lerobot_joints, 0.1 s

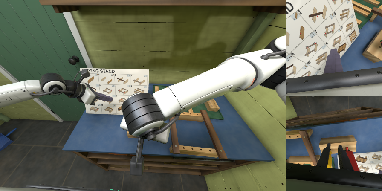R joints 101 7 -97 123 -97 88 -50, 318 8 966, 28 -4 -96, 23 97 3, 26. L joints 80 73 -90 117 -100 44 5, 509 232 951, 48 -41 -77, -65 -76 0, 0. Torso joints 385. Base. Head 5 45. Camera 151 8 1357, 71 6 -71, 9 -100 0
{"right_j1.pos": 101.3, "right_j2.pos": 6.7, "right_j3.pos": -96.9, "right_j4.pos": 123.3, "right_j5.pos": -97.0, "right_j6.pos": 88.3, "right_j7.pos": -49.8, "right_grip.pos": 20, "left_j1.pos": 80.3, "left_j2.pos": 73.0, "left_j3.pos": -90.2, "left_j4.pos": 116.7, "left_j5.pos": -99.9, "left_j6.pos": 43.5, "left_j7.pos": 4.7, "left_grip.pos": 0, "t1.pos": 385.3, "forward.pos": 0.0, "left.pos": 0.0, "turn_left.pos": 0.0, "pan.pos": 5.1, "tilt.pos": 44.9}

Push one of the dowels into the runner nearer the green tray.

{"right_j1.pos": 100.2, "right_j2.pos": 15.3, "right_j3.pos": -97.5, "right_j4.pos": 130.1, "right_j5.pos": -94.9, "right_j6.pos": 88.9, "right_j7.pos": -40.0, "right_grip.pos": 12, "left_j1.pos": 82.8, "left_j2.pos": 73.0, "left_j3.pos": -93.1, "left_j4.pos": 116.7, "left_j5.pos": -99.6, "left_j6.pos": 42.7, "left_j7.pos": 4.9, "left_grip.pos": 0, "t1.pos": 385.7, "forward.pos": 0.0, "left.pos": 0.0, "turn_left.pos": 0.0, "pan.pos": 5.1, "tilt.pos": 44.9}
